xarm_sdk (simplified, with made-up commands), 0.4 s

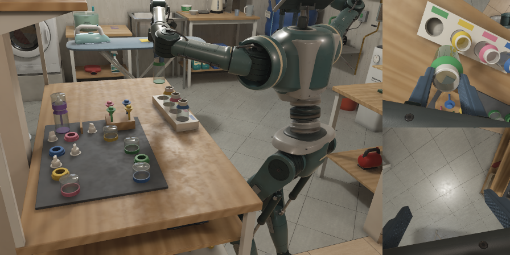R 346 -436 350, 0 0 -100, 0 100 0, 110. L 550 237 248, 1 0 -100, -98 19 -1, 37. Base. Camera -602 1170 639, 64 -63 -44, -69 -72 3
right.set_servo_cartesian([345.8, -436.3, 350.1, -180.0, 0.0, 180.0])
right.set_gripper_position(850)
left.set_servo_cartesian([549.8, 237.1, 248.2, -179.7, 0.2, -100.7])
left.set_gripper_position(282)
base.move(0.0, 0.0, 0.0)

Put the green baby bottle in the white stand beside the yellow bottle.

right.set_servo_cartesian([345.6, -436.2, 350.3, -180.0, 0.0, 180.0])
left.set_servo_cartesian([586.5, 182.9, 196.5, -179.3, 0.3, -100.8])
left.set_gripper_position(206)
